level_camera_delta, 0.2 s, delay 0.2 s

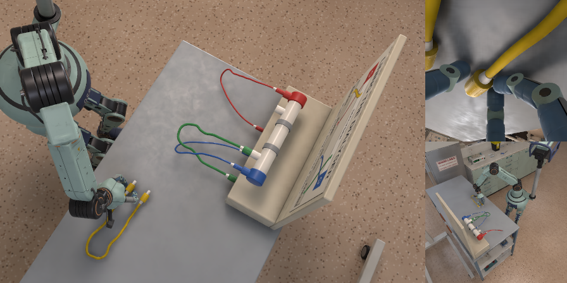R -196 1380 276, 26 89 37, -86 4 51, 19, tips 0 -37 147, 5 2 145, -9 4 147. Base. Camera 1393, 7 95 30, 100 -7 0

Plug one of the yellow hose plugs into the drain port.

R500501500500500500493t500504500i499500502m504498500 B500500500
